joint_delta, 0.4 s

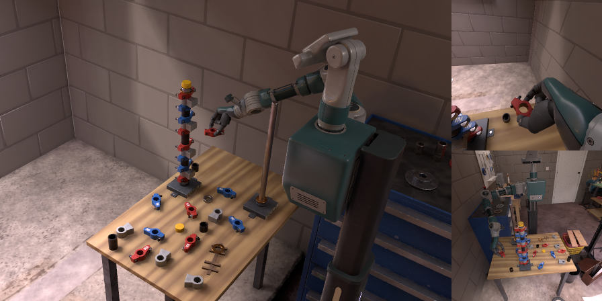R joints 87 65 -117 88 45 -21 100, 632 -332 190, 26 44 -86, 87 -50 1, 18, tips 15 23 124, 17 67 125, 7 45 63, -10 42 56, -22 41 51. Torso joints 747. Base. Camera -301 1067 1248, 43 -70 -57, -82 -56 6

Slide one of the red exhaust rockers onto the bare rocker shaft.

R647541467546758443230485t503523494i502478493m500500500r500500500l501500500
